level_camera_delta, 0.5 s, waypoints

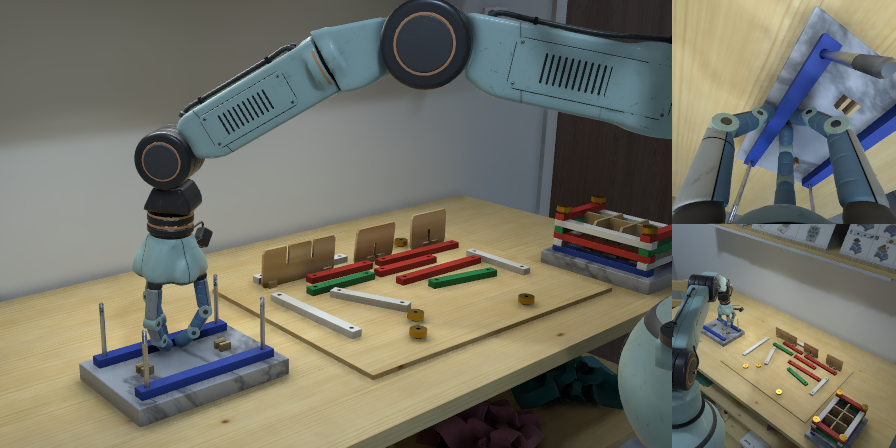R -217 475 1068, -5 100 3, 65 6 -76, 17, tips 0 -20 148, 11 9 145, -11 9 145. Base. Camera 514, 0 28 96, 100 -1 0

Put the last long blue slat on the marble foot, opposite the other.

R500500500499500499524t500491499i513506501m488505501 B500500500
